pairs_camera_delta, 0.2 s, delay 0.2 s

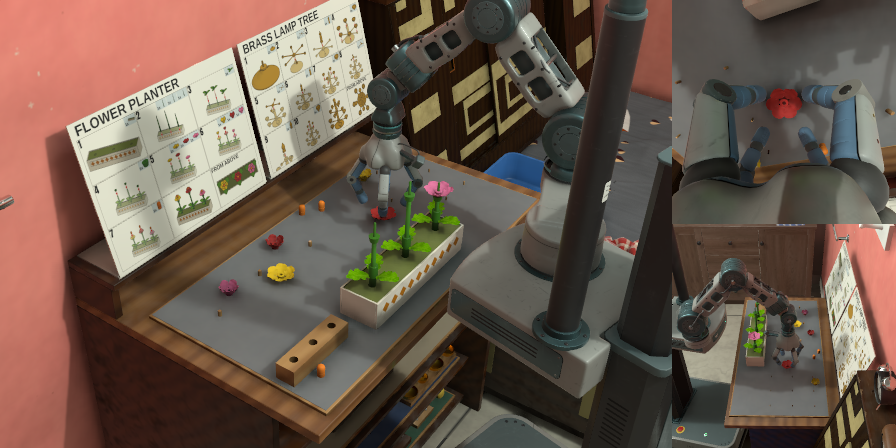R 104 -57 1895, -1 82 57, -100 -6 8, 69, tips 0 -44 157, 44 0 157, 0 44 157, -44 0 157. Camera 1089, 1 -82 -57

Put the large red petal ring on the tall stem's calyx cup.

position x=+0 y=+10 z=+7 rotation rx=+0.1 ry=-0.2 rz=-0.1 index index_x=+1 index_y=+0 index_z=+0 middle middle_x=+0 middle_y=+0 middle_z=+0 ring ring_x=+0 ring_y=+0 ring_z=+0
